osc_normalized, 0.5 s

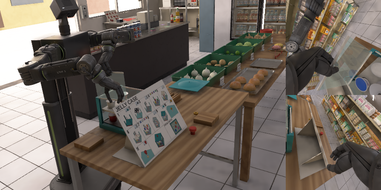R 575 -419 294, 0 0 -100, 90 43 0, 20, tips 12 23 104, 18 56 105, 4 56 106, -10 56 102, -24 57 92. L 430 -206 336, 31 -7 -95, 27 96 2, 0, tips 12 -30 104, 18 -43 106, 3 -41 104, -11 -39 102, -23 -39 92. Base. Camera 1144 -1417 763, -37 85 -37, 93 37 -8

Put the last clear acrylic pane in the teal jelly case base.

[0.000, 0.000, 0.000, 0.000, 0.000, 0.000, 0.49, 0.000, 0.000, 0.000, 0.000, 0.000, 0.000, 0.000, 0.000, 0.000, 0.000, 0.000, 0.000, 0.000, 0.000, 0.000, -0.010, -0.074, -0.004, -0.001, -0.001, -0.186, 1.00, 0.000, 0.000, 0.000, 0.000, 0.000, 0.000, 0.000, 0.000, 0.000, 0.000, 0.000, 0.000, 0.000, 0.000, 0.000, 0.000, 0.000, 0.000]
